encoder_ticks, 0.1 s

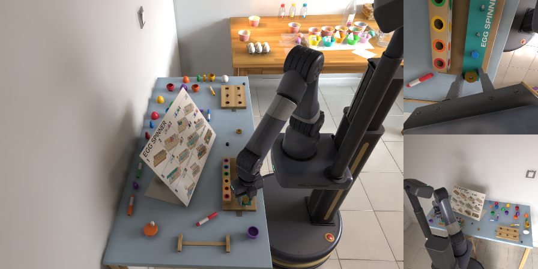R joints -49 31 100 0 50 113, 319 301 54, -1 0 -100, -90 -44 1, 38. Torso joints 417. Base. Camera 407 874 957, 8 -71 -70, -100 -6 -5
1489,2400,3182,2051,2612,3334,38,417,0,0,2048

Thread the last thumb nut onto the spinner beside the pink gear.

1503,2373,3197,2051,2625,3290,38,417,0,0,2048
